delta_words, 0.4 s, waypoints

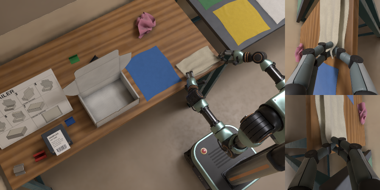R 572 1645 922, -78 56 28, -35 -77 54, 0, tips 0 -1 145, 12 4 147, -12 2 147. L 381 1646 796, 5 56 83, 35 77 -54, 0, tips 0 7 146, 12 -6 147, -12 -4 147. Base. Camera 2476, 6 93 37, 100 -6 0

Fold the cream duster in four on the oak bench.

R up 5 near 1 open 26t500478501i500518500m500516500 L right 1 up 6 tipaway 0 open 25t500514500i500486500m500484499 B500500500
